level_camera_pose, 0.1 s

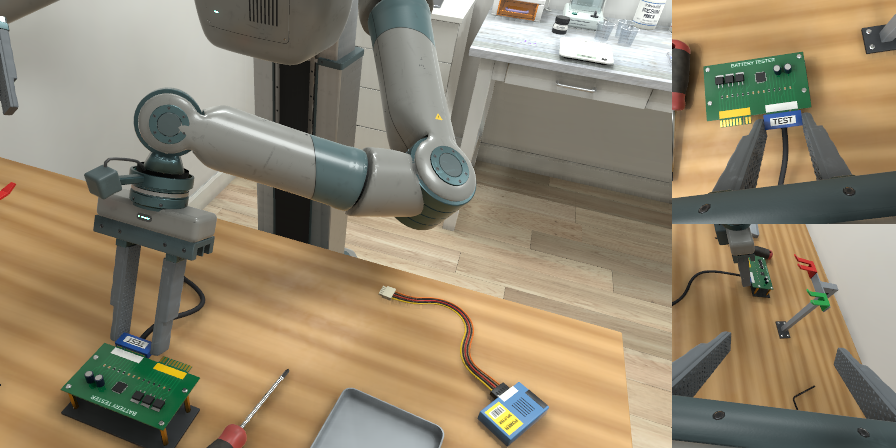R -456 296 627, 33 62 -71, -63 -42 -65, 128. L -202 508 444, -14 91 -40, -94 0 33, 44. Camera 1355, 4 59 80, 100 -7 0
R386574407533562429437458435128 L450627361486591460406500533044

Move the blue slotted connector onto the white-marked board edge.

R386574407533562428437458435128 L450627361486591460406500533059
